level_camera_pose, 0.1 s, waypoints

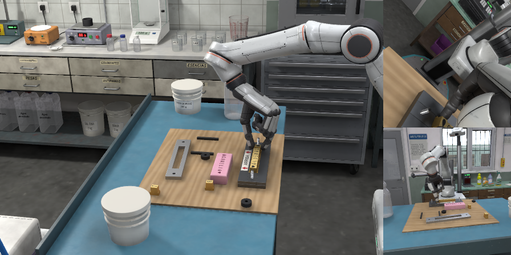R 178 742 1444, -10 98 -19, 98 6 -21, 5, tips 22 48 176, 22 84 178, 9 64 89, -15 61 79, -32 59 72. Base. Camera 795, -2 43 90, 100 4 0
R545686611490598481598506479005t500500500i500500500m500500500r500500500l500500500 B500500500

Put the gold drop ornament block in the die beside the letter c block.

R544686611494598480598502479000t501511497i502489497l501500500
